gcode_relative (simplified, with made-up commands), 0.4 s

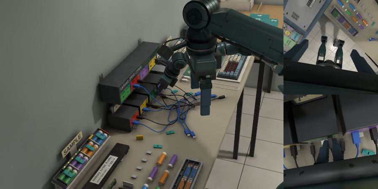R 504 -620 51, 45 -23 -86, -47 -88 -1, 11. L 455 102 465, 0 0 -100, 0 -100 0, 110. Base. Camera 602 805 915, -1 -85 -52, -100 6 -7

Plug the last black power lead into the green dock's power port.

T1 G91 G1 X-0.4 Y0.7 Z0.0 A-0.2 B0.4 C0.2 S20.7
